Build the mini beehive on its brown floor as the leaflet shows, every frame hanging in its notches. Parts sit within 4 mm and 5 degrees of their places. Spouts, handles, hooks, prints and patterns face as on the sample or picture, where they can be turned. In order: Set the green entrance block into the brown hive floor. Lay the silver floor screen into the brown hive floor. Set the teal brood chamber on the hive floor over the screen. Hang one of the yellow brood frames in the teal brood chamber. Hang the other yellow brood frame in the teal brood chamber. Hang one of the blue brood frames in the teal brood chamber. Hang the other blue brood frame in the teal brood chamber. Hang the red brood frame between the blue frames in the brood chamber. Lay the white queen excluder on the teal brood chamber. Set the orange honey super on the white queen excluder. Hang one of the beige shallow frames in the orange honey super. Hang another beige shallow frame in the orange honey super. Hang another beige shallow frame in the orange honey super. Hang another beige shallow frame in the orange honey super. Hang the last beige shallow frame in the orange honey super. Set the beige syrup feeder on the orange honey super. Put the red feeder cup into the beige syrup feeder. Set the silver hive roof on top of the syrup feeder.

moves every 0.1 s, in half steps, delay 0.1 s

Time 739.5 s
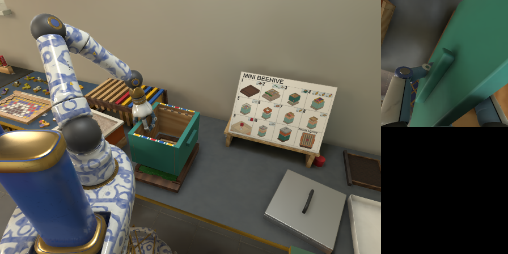C539 R454678467515599494592484465012t500475645i505507640m494507640e391560445

R502510497495500486500
R501516498
R501520498e479532517
R501518496496500492500e482532517
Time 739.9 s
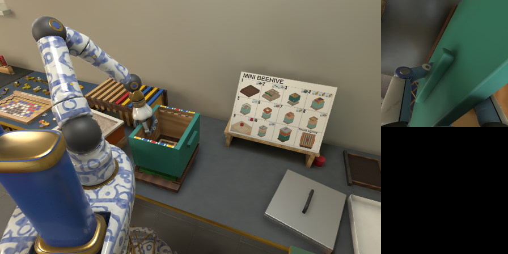C539 R455682467517598494592481465012t500475645i505507640m494507640e391562447

R501522496i484487486m516487486
R502514497t500519492i493492494m507493494
R498504499t500500499i513504504m487504503
R498504499t500486501i528512506m473512506
